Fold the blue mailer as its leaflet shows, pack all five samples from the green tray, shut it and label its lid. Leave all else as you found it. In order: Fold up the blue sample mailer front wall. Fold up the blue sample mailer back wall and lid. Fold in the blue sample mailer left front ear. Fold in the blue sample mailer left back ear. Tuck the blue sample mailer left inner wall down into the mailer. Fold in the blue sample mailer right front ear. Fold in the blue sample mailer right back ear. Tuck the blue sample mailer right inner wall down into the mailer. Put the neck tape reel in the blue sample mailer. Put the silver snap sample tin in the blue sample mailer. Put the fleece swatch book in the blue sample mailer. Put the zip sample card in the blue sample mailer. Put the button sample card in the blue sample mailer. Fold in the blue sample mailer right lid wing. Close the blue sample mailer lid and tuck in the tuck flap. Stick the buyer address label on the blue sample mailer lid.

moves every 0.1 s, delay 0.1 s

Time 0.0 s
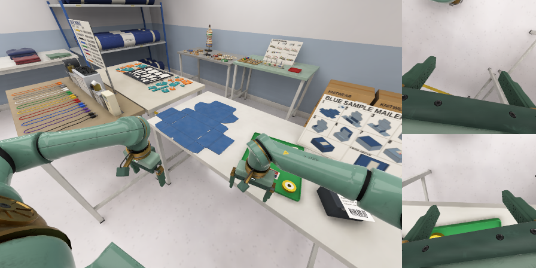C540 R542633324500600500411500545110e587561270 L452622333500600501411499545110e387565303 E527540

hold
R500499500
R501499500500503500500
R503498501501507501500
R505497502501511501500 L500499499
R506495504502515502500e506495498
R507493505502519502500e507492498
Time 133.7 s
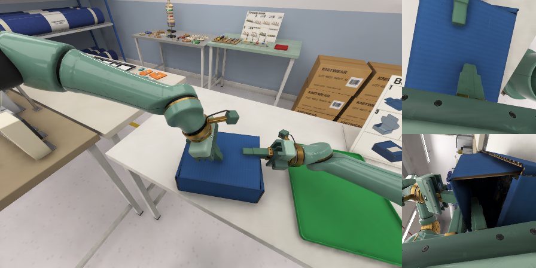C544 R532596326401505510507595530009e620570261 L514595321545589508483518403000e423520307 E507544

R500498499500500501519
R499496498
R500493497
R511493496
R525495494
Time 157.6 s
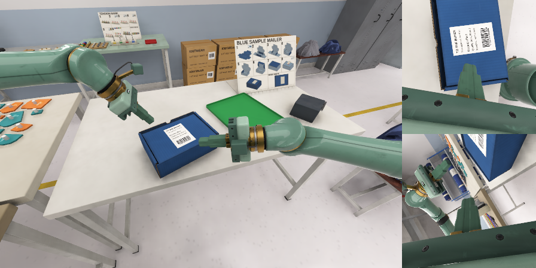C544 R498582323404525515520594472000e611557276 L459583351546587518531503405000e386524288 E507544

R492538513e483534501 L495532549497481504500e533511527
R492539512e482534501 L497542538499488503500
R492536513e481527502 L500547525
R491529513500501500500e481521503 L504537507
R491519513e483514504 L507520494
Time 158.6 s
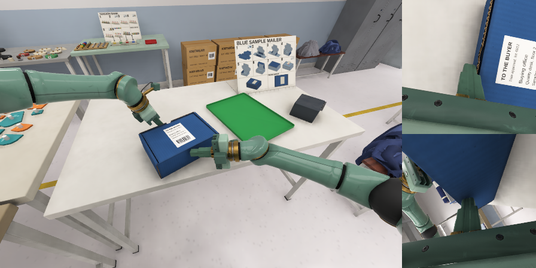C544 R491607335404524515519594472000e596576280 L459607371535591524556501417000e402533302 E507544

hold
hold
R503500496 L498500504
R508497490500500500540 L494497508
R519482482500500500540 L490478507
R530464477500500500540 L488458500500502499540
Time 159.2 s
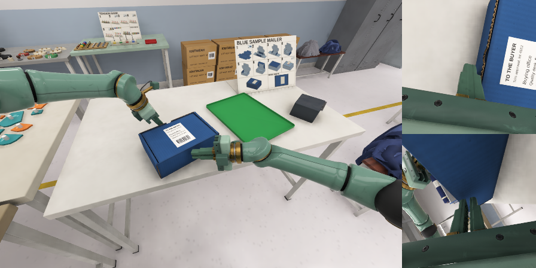C544 R493607332404524515519594472021e598575278 L457606373535591524556500417000e402533302 E507544

R536453480500500500514 L485451487502508498540
R537449488 L482458474504516497540
R536448494 L480467464505522496520
R534451495 L480471458505525495500
R523468496 L480473455506527495500
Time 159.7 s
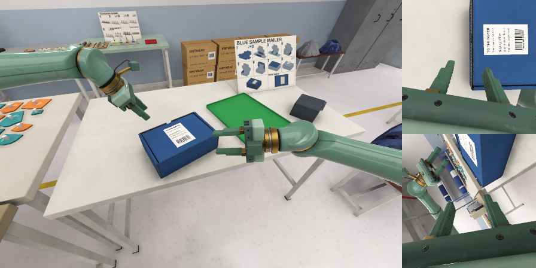C544 R512582326404525516519594472050e616559270 L448585362544587520535504406050e389527292 E507544

R509486497 L480474454506527495500
L479474455506528494500
L481475457505526495500
L489484472502517497500e490500483
hold
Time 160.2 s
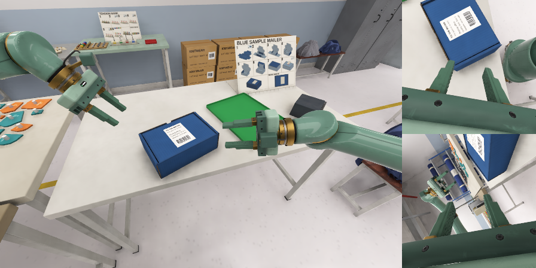C544 R516577325404524515519594472050e620555267 L439571340558581507491515401050e374529274 E507544

L500499498
L500500500
hold
hold
R500500500
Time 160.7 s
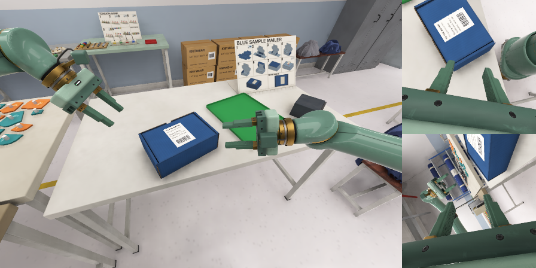C544 R516577325404524515519594472050e620555267 L438571339558581504488514402050e373528273 E507544

hold
hold
hold
hold
hold
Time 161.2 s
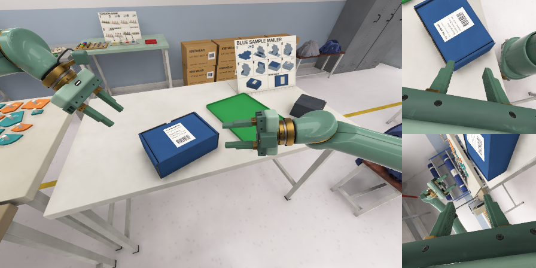C544 R515577325404524515519594472050e620555267 L438571339558581504488514402050e373528273 E507544

hold
hold
hold
hold
hold
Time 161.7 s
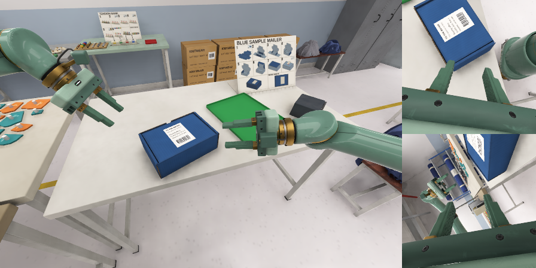C544 R515577325404524515519594472050e620555267 L438571339558581504488514402050e373528273 E507544

done
